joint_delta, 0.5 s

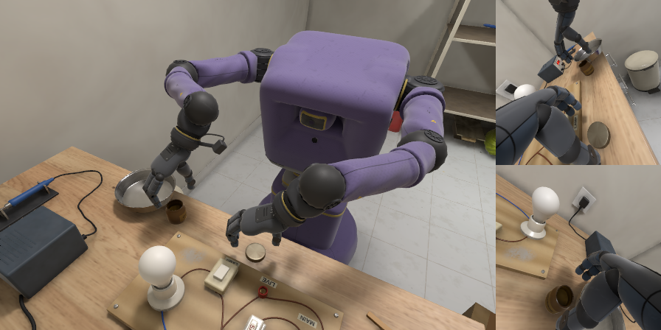R joints 111 29 -86 81 57 -89 76, 710 -194 886, -1 -1 -100, 91 -42 0, 70, tips 17 -3 105, 26 83 107, 7 83 107. L joints 106 7 -78 45 100 -66 -31, 716 20 860, -1 -1 -100, -41 91 0, 68, tips 17 2 105, 26 -82 107, 7 -82 107. Torso joints 153. Camera 1034 158 1329, -70 -35 -62, -47 88 3

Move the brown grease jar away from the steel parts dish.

R476502494498481519508489t500506500i500495500m500495500 L500500500500500500500501t500500500i500500500m500500500
